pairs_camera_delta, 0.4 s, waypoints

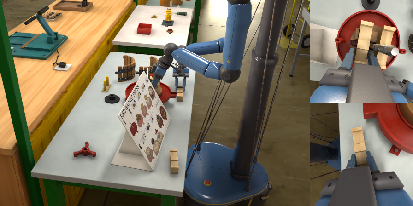R 148 -82 1978, -5 100 -3, -100 -5 2, 32. L -8 -99 1813, -40 75 53, 15 -51 84, 45. Base. Camera 1761, 3 -85 -53

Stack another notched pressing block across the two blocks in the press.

R: position x=-1 y=-14 z=-9 rotation rx=+0.0 ry=+0.0 rz=-0.1 grip=-32 | L: position x=+3 y=-13 z=-8 | base forward=+0 left=+0 turn_left=+0.0
